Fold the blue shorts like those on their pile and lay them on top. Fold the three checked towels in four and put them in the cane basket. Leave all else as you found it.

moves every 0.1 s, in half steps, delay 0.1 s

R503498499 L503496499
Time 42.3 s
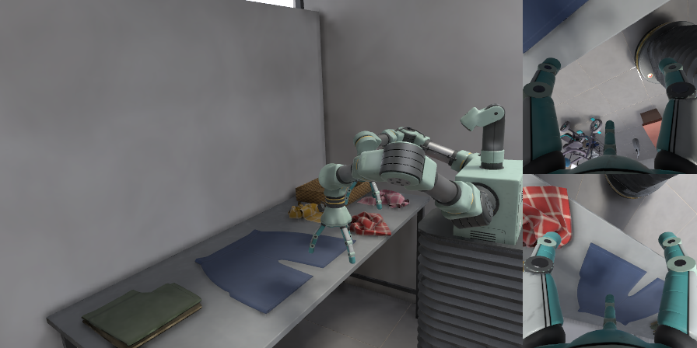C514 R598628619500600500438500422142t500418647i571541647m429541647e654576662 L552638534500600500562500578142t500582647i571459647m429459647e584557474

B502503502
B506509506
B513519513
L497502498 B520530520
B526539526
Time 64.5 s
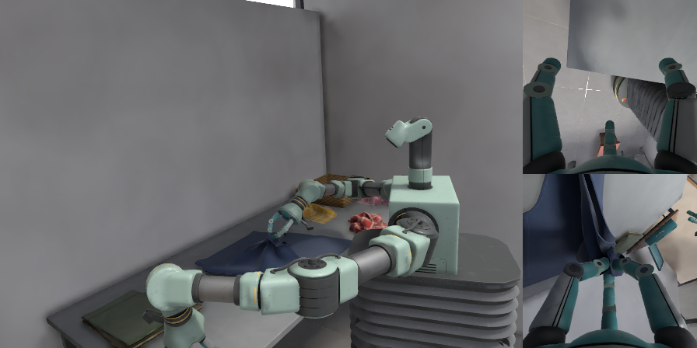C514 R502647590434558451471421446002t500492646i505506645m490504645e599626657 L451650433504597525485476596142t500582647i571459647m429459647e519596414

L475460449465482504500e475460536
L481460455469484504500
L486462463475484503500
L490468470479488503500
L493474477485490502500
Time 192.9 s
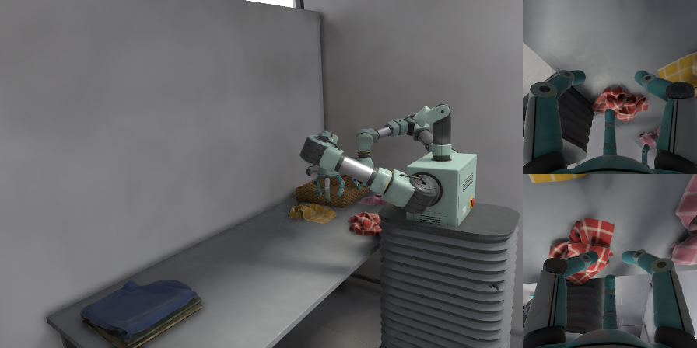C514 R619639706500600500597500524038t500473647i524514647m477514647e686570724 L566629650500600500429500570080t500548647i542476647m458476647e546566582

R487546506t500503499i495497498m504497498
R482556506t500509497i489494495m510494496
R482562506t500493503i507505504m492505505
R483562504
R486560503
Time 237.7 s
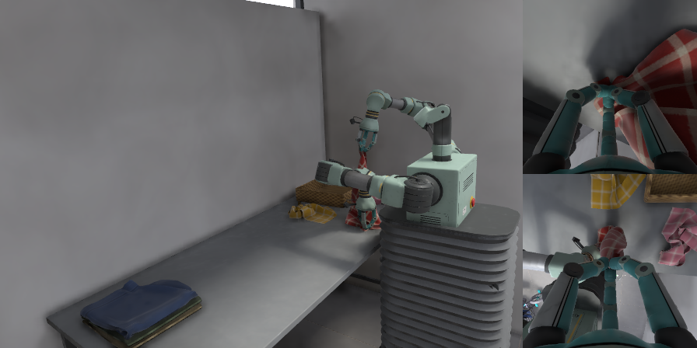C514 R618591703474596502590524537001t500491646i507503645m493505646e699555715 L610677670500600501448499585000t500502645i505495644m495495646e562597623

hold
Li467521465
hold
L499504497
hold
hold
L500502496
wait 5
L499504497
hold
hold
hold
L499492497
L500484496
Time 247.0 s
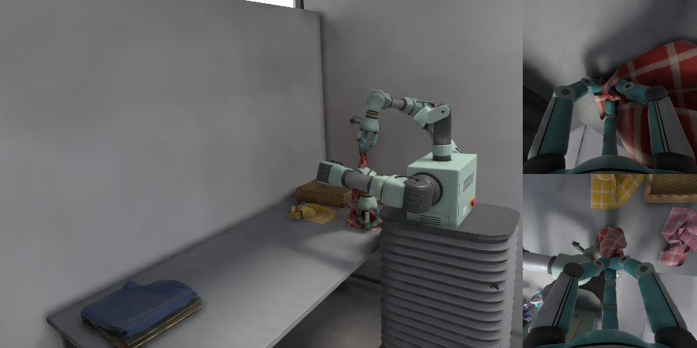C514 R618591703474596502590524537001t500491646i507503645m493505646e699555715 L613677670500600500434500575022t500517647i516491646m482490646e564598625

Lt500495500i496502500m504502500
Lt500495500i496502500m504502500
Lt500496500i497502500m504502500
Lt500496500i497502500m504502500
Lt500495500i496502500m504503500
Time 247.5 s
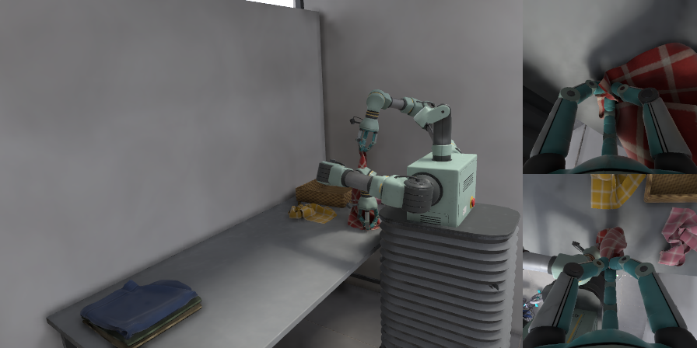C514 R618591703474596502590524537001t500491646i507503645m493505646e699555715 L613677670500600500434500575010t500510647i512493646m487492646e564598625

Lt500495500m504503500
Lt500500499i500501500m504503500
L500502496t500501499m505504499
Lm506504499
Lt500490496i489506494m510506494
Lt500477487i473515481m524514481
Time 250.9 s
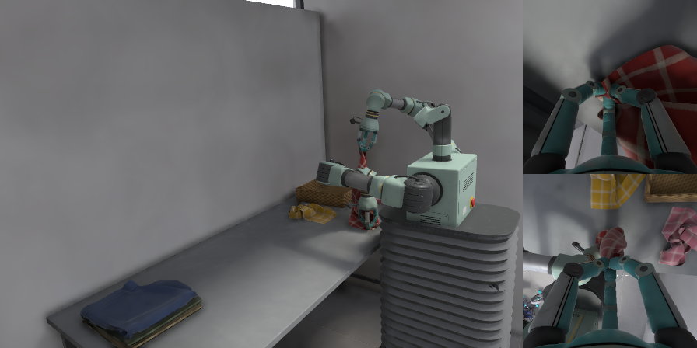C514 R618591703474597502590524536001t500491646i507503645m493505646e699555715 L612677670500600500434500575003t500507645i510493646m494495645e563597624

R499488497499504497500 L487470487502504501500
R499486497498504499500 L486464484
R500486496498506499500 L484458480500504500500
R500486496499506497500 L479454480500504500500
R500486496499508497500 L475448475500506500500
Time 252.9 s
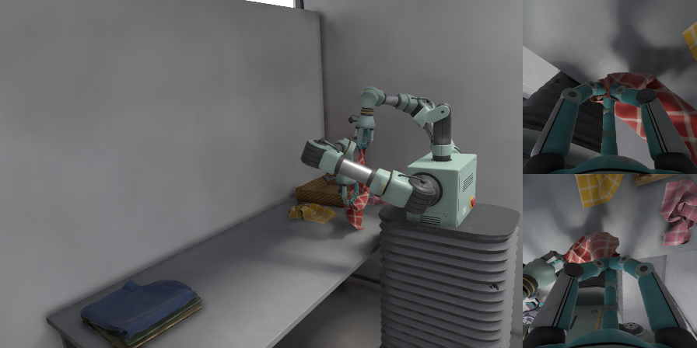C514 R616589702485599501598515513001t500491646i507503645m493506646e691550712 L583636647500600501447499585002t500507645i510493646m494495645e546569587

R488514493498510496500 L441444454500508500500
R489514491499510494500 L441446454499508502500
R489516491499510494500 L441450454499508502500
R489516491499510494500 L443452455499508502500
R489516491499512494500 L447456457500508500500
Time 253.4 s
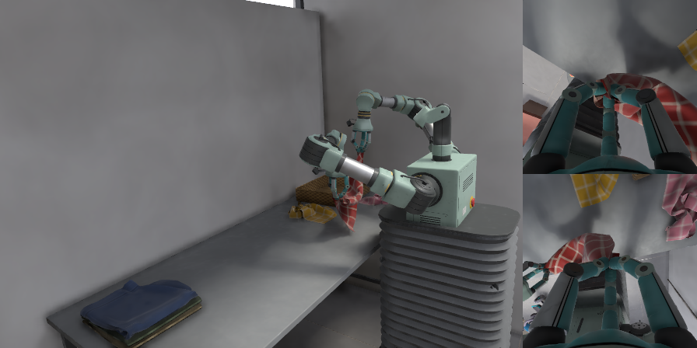C514 R613592701489599501599511506001t500491646i507503645m493505646e688551712 L571625638500600501452499588002t500507645i510493646m494495645e545564572

R490516494499512494500 L448458458500508500500
R490516494499510494500 L450460459500506500500
R491516492500510496500 L450460459500506500500
R489516491500510496500 L451462458499506502500
R490518489500510496500 L451464458499506502500
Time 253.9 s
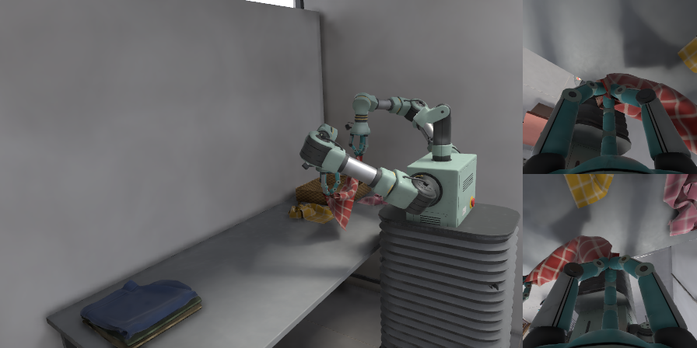C514 R611596700492600501600508498001t500491646i507503645m493505646e684551712 L561618630500600501456500590002t500507645i510493646m494495645e545561561

R489520491499510494500 L453466459499506502500
R489522491499510494500 L452468460500506500500
R487522490499510494500 L453470461500506500500
R487522490499508494500 L455472462500506500500
R489520491499508494500 L460474466
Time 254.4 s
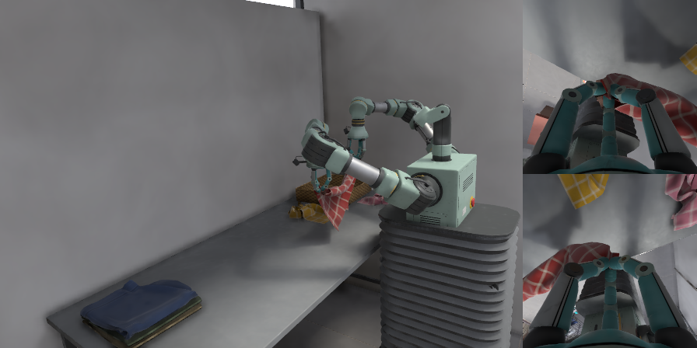C514 R608601698496600500600504492001t500491646i507503645m493505646e679552712 L551612622500600500460500592002t500507645i510493646m494495645e546560552

R491518492500508496500 L464476468499504502500
R493516493500508496500 L468480473499504502500
R494516491 L473484476
R494514494499506497500 L478486479500504500500
R496512495 L481488481
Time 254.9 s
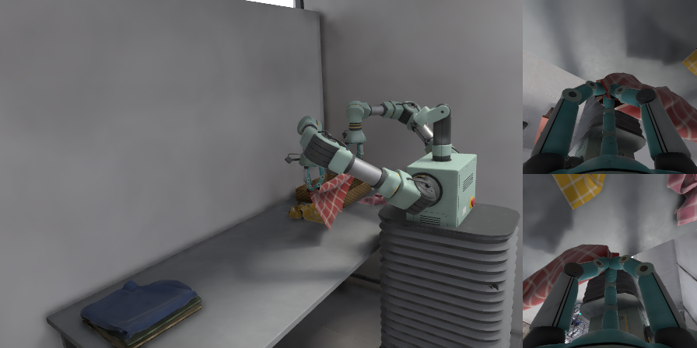C514 R606604697499600500599501487001t500491646i507503645m493505646e675553712 L544608617500600500462500593002t500507645i510493646m494495645e547559547

R498508496499504497500 L483490485
R498506496 L489492488500502500500
R499502497501502498500
R501500498500502500500
L501496498
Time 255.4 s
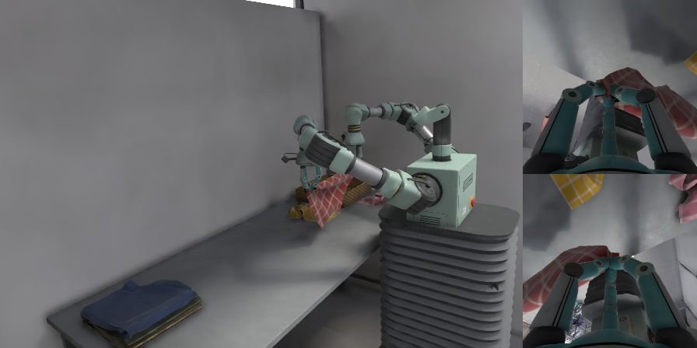C514 R606606696501600500599500485001t500491646i507503645m493505646e674554712 L541607615500600500463500593002t500507645i510493646m494495645e547559545

hold
hold
hold
hold
hold
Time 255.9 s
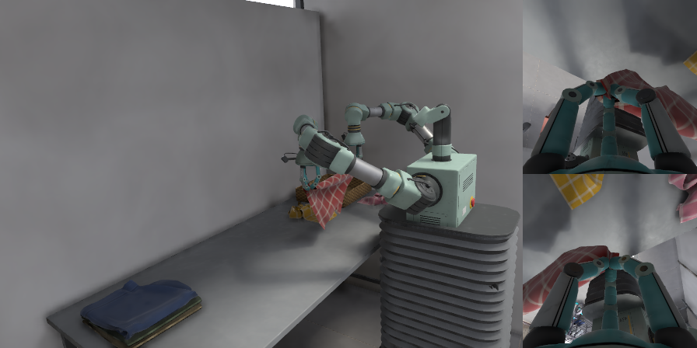C514 R606606696500600500599500485001t500491646i507503645m493505646e674554712 L541607615500600500463500593002t500507645i510493646m494495645e547559545

R504498500 L504498500
hold
hold
hold
hold
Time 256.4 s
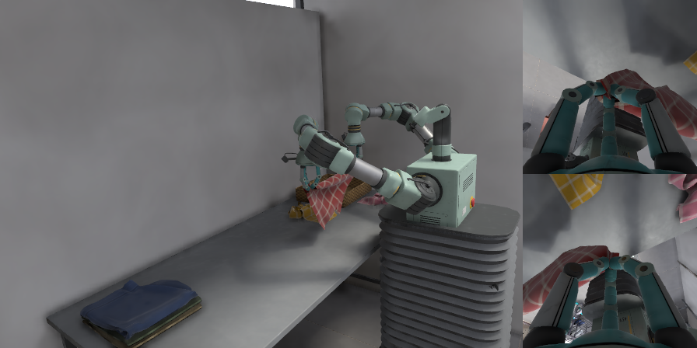C514 R606606696500600500599500485001t500491646i507503645m493505646e674554712 L541607615500600500463500593002t500507645i510493646m494495645e547559545

hold
hold
hold
hold
hold
hold
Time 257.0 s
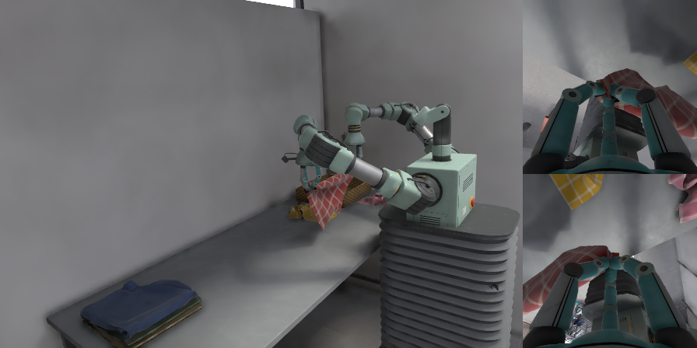C514 R606606696500600500599500485001t500491646i507503645m493505646e674554712 L541607615500600500463500593002t500507645i510493646m494495645e547559545

hold
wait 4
R501500491 L499498490
R497502482 L497500482
R493506465 L493504465
R490510451 L490508451
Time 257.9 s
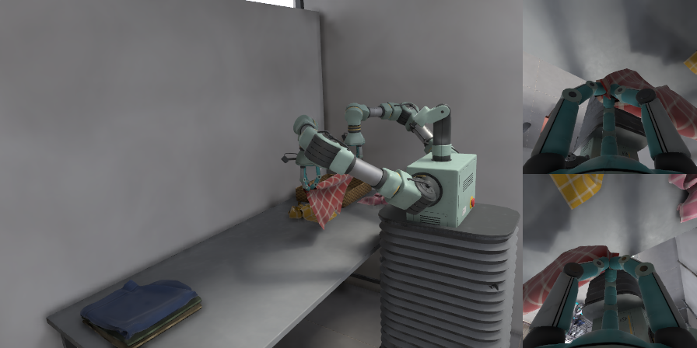C514 R606606695500600500599500485001t500491646i507503645m493505646e673554712 L541607613500600500463500593002t500507645i510493646m494495645e547559543

R486512439 L486510439
R485514434 L485512434
R483514428 L484512431
R483514428 L485514429
R483514428 L485512429
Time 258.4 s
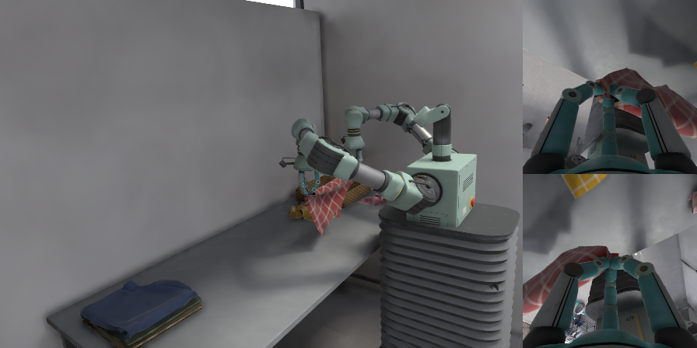C514 R602609683500600500599500485001t500491646i507503645m493505646e666554710 L538610601500600500463500593002t500507645i510493646m494495645e547564531

R485514429 L485512429
R485514429 L485510429
R485516429 L485512429
R485516429 L483512428
R485514429 L484514431
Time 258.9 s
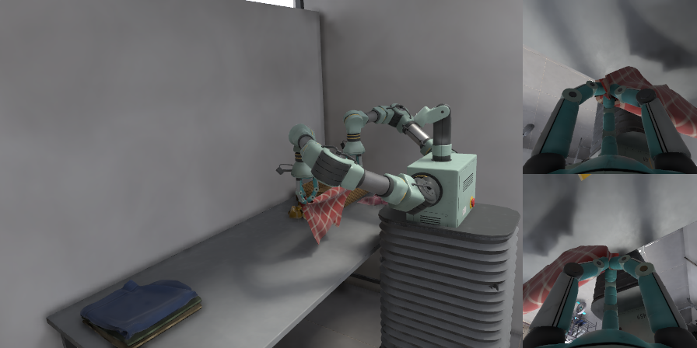C514 R598613668500600500599500485001t500491646i507503645m493505646e657555706 L534613587500600501463500593002t500507645i510493646m494495645e550569518

R485514434 L486514432t500470477
R487512438 L488510440499500502500
R490510451 L490508451
R494506464 L493504465
R498502480 L497500479
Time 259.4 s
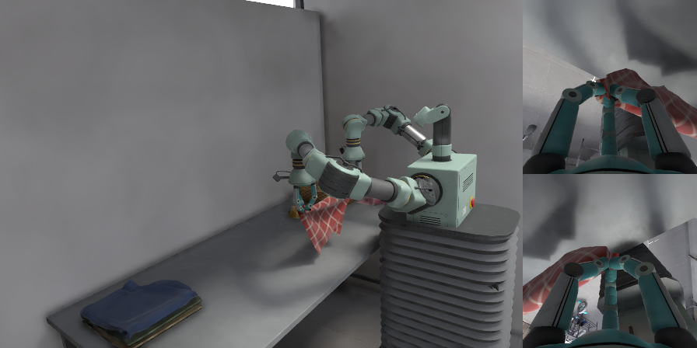C514 R595616656500600500599500485001t500491646i507503645m493505646e649555701 L531616575500600500463500593002t500507645i510493646m494495645e552575509

hold
L502498497
hold
hold
hold
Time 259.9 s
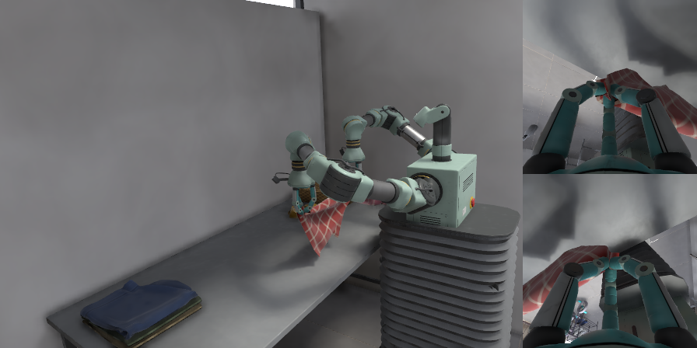C514 R595616654500600500599500485001t500491646i507503645m493505646e648555700 L530616573500600500463500593002t500507645i510493646m494495645e553575508

R502502501e498498496 L503502499
R502508501 L502506501
R501514503 L501512503
R501520503 L500518504
R497524505 L499524506
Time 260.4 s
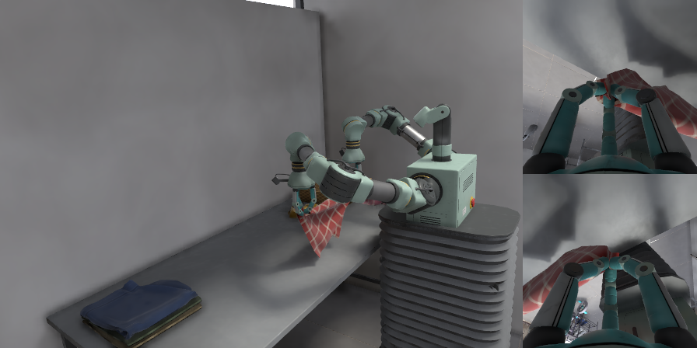C514 R594618654500600500599500485001t500491646i507503645m493505646e647556700 L530618573500600500463500593002t500507645i510493646m494495645e552576509

R496528507 L496528507
R491532511 L492530509
R487534513502500501500 L488532511
R482536517 L482534517
R477538521 L476536523
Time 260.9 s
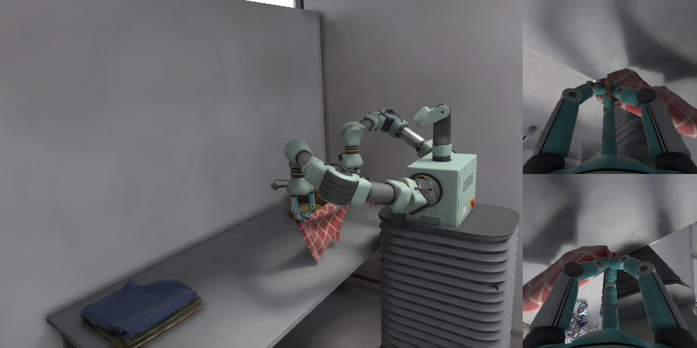C514 R592624656500600500599500485001t500491646i507503645m493505646e645560702 L528624575500600500463500593002t500507645i510493646m494495645e550579510

R472538525 L471536527
R469538528 L469536528
R469536528 L469536528
R469534528 L469536528
R469534528 L469534528
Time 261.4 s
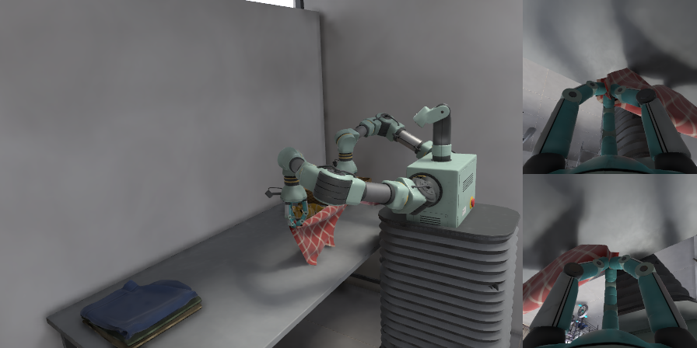C514 R586632661500600500599500485001t500491646i507503645m493505646e642565703 L521632580500600500463500593002t500507645i510493646m494495645e547580515

R469534528 L469532528
R468534529 L469532528
R468534529 L467532526
R468532529 L469534528
R469534528 L469534528
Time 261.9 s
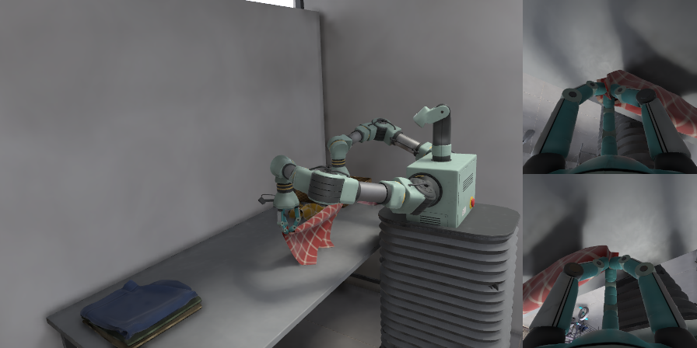C514 R579639667500600500599500485001t500491646i507503645m493506646e638570703 L514640585500600500463500593002t500507645i510493646m494495645e543582522

R469536528 L469534528
R470536526 L470534526
R470538526 L470536526
R471536527 L471536524
R472538525 L471536524
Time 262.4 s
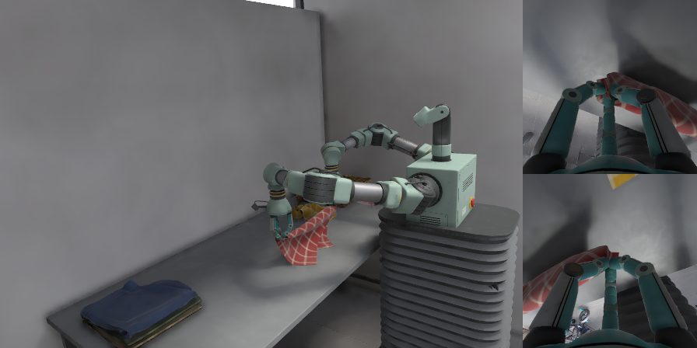C514 R572647672500600500599500485001t500491646i507503645m493506646e634576702 L508647591500600500463500593002t500507645i510493646m494495645e540584529

R472538525 L472536525
R472540525 L472538525
R471538527 L472538525
R470538526 L470538526
R471538524 L470538526
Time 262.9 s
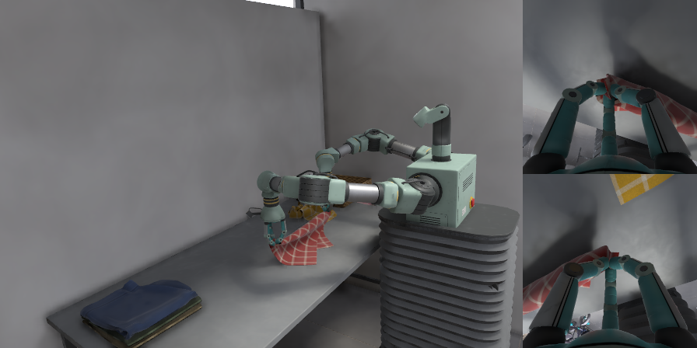C514 R566656677500600500599500485001t500491646i507503645m493506646e630583701 L501656596500600500463500593002t500507645i510493646m494495645e537588536

R471538524 L471538524
R472538525 L471538524
R472538525 L472536525
R472538525 L472536525
R472536525 L473534524
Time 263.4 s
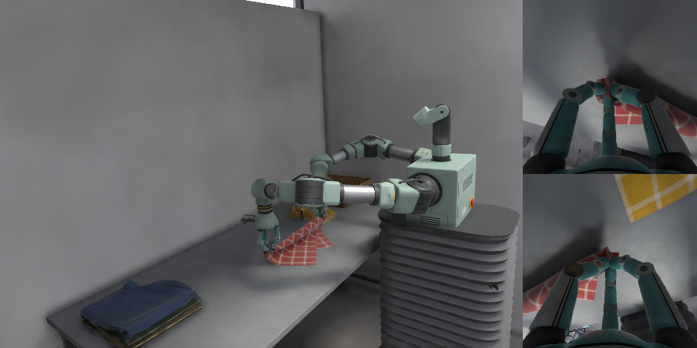C514 R559664682500600500599500485001t500491646i507503645m493506646e626590699 L495664601500600500463500593002t500507645i510493646m494495645e535592545

R475532522 L475532522
R478528519 L478528519
R482526517 L482526517
R486522515 L486520515
R488518511 L487516513
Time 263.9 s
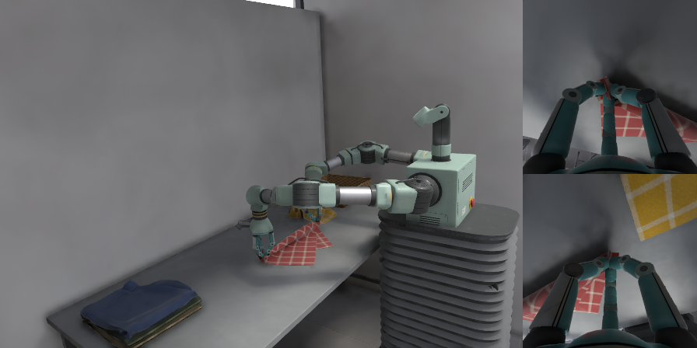C514 R554670687500600500599500485001t500491646i507503645m493506646e622596696 L489671605500600500463500593002t500507645i510493646m494495645e533596552

R491512511 L489512510
R493508507 L493510507
R497506505
hold
hold
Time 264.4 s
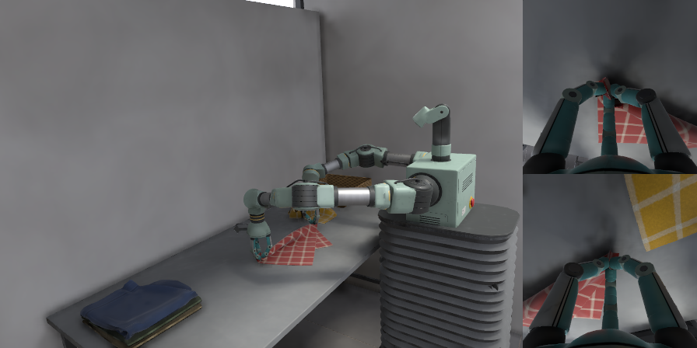C514 R551673688500600500599500485001t500491646i507503645m493506646e620598694 L487674607500600500463500593002t500507645i510493646m494495645e533598555

L503496499
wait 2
Lt500474481i467521469m529519471
Lt500494493i485510487m510508489
Lt500519501i511495499m485493501
Lt500528502i521489501m475487502
Lt500530503i525486503m473484504
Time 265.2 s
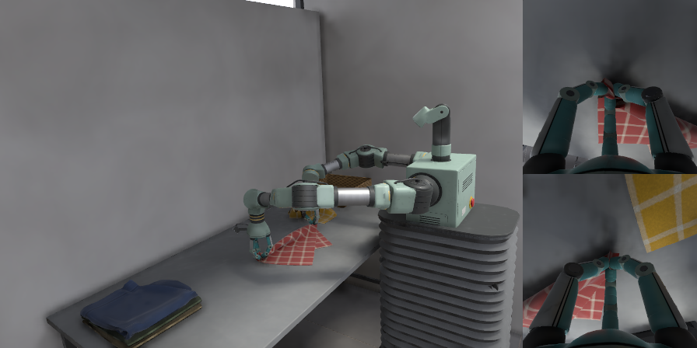C514 R551673688500600501599500485001t500491646i507503645m493506646e621598694 L487674607500600500463500593026t500523646i517490645m483491645e533598555

Lt500514501i515491502m484490502
Lt500503500i505497500m495497500
hold
hold
Lt500499500
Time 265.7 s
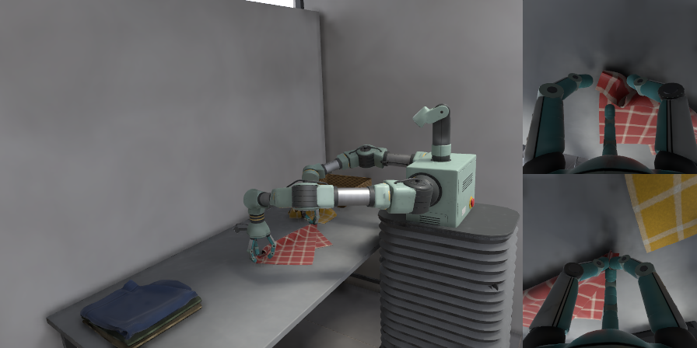C514 R551673688500600501599500485001t500491646i507503645m493506646e621598694 L487674607500600500463500593057t500537647i531482646m468482646e533598555

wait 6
L504496500
hold
hold
L502482497500494500500
L503470492500488500500
L506458487500480500500
L512456484500472500500
